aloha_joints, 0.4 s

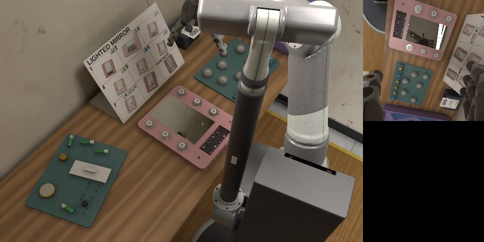R joints -36 18 25 89 -34 90 -55, 364 442 358, 0 0 -100, 0 100 0, 152, tips 0 -92 176, 30 90 178, 0 90 178, -30 90 178. Torso joints 734. Base. Camera -540 73 1270, 52 25 -81, 43 -90 0
[-0.622, 0.306, 0.435, 1.552, -0.592, 1.564, -0.959, 1.00, 0.000, -0.092, 0.176, 0.030, 0.090, 0.178, 0.000, 0.090, 0.178, -0.030, 0.090, 0.178, 0.734, 0.000, 0.000, 0.000]

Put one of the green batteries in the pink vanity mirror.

[-0.622, 0.306, 0.436, 1.553, -0.592, 1.563, -0.957, 1.00, 0.000, -0.092, 0.176, 0.030, 0.090, 0.178, 0.000, 0.090, 0.178, -0.030, 0.090, 0.178, 0.734, 0.005, 0.001, 0.240]
